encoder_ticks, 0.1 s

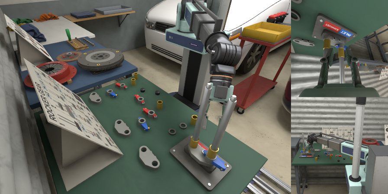R joints -47 89 130 130 -9 -54 16, 647 607 875, 48 33 -81, -57 82 0, 35. Torso joints 586. Camera 1031 759 1264, -49 -63 -60, -78 62 -2
1508,3057,130,130,1944,1436,2232,35,586

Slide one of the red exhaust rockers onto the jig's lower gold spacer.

1565,3047,106,106,2058,1463,2032,45,586
